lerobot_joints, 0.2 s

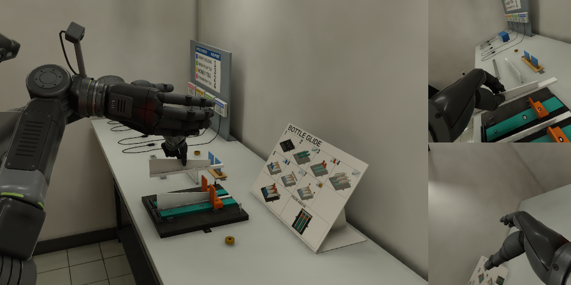R joints 96 58 -44 126 -134 91 -36, 471 -245 547, 83 54 -11, 54 -84 -8, 96, tips 15 -12 123, 21 106 124, 4 106 125, -13 107 122, -28 104 102. L joints 105 45 -112 97 65 -112 155, 498 372 160, 22 21 -95, 24 -96 -16, 0, tips 15 -41 123, 24 -52 124, 6 -52 125, -10 -43 56, -22 -42 51. Torso joints 315. Base. Camera 425 -942 721, 13 93 -35, 99 -13 2
{"right_j1.pos": 96.2, "right_j2.pos": 58.4, "right_j3.pos": -44.1, "right_j4.pos": 126.4, "right_j5.pos": -133.9, "right_j6.pos": 91.3, "right_j7.pos": -36.2, "right_grip.pos": 100, "right_thumb_x.pos": 15.0, "right_thumb_y.pos": -12.0, "right_thumb_z.pos": 123.1, "right_index_x.pos": 21.1, "right_index_y.pos": 105.6, "right_index_z.pos": 124.2, "right_middle_x.pos": 4.0, "right_middle_y.pos": 106.3, "right_middle_z.pos": 125.3, "right_ring_x.pos": -12.5, "right_ring_y.pos": 106.7, "right_ring_z.pos": 121.6, "right_little_x.pos": -28.1, "right_little_y.pos": 104.4, "right_little_z.pos": 102.2, "left_j1.pos": 104.7, "left_j2.pos": 44.5, "left_j3.pos": -112.0, "left_j4.pos": 96.8, "left_j5.pos": 65.0, "left_j6.pos": -112.2, "left_j7.pos": 155.2, "left_grip.pos": 0, "left_thumb_x.pos": 14.7, "left_thumb_y.pos": -40.9, "left_thumb_z.pos": 123.4, "left_index_x.pos": 24.2, "left_index_y.pos": -52.2, "left_index_z.pos": 124.5, "left_middle_x.pos": 6.0, "left_middle_y.pos": -52.2, "left_middle_z.pos": 125.1, "left_ring_x.pos": -10.1, "left_ring_y.pos": -42.7, "left_ring_z.pos": 56.0, "left_little_x.pos": -22.0, "left_little_y.pos": -41.8, "left_little_z.pos": 50.7, "t1.pos": 315.0, "forward.pos": 0.0, "left.pos": 0.0, "turn_left.pos": 0.0}

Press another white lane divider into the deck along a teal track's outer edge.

{"right_j1.pos": 95.8, "right_j2.pos": 58.6, "right_j3.pos": -44.2, "right_j4.pos": 126.7, "right_j5.pos": -134.1, "right_j6.pos": 91.0, "right_j7.pos": -36.0, "right_grip.pos": 100, "right_thumb_x.pos": 14.9, "right_thumb_y.pos": -12.0, "right_thumb_z.pos": 123.1, "right_index_x.pos": 21.1, "right_index_y.pos": 105.6, "right_index_z.pos": 124.3, "right_middle_x.pos": 3.9, "right_middle_y.pos": 106.3, "right_middle_z.pos": 125.3, "right_ring_x.pos": -12.6, "right_ring_y.pos": 106.7, "right_ring_z.pos": 121.6, "right_little_x.pos": -28.2, "right_little_y.pos": 104.3, "right_little_z.pos": 102.2, "left_j1.pos": 104.7, "left_j2.pos": 43.9, "left_j3.pos": -112.7, "left_j4.pos": 94.1, "left_j5.pos": 67.0, "left_j6.pos": -111.4, "left_j7.pos": 156.4, "left_grip.pos": 0, "left_thumb_x.pos": 18.3, "left_thumb_y.pos": -78.3, "left_thumb_z.pos": 100.5, "left_index_x.pos": 18.2, "left_index_y.pos": -32.9, "left_index_z.pos": 113.9, "left_middle_x.pos": 4.1, "left_middle_y.pos": -31.5, "left_middle_z.pos": 111.3, "left_ring_x.pos": -10.5, "left_ring_y.pos": -42.2, "left_ring_z.pos": 56.6, "left_little_x.pos": -21.7, "left_little_y.pos": -41.8, "left_little_z.pos": 50.6, "t1.pos": 317.3, "forward.pos": 0.1, "left.pos": 0.3, "turn_left.pos": 0.0}
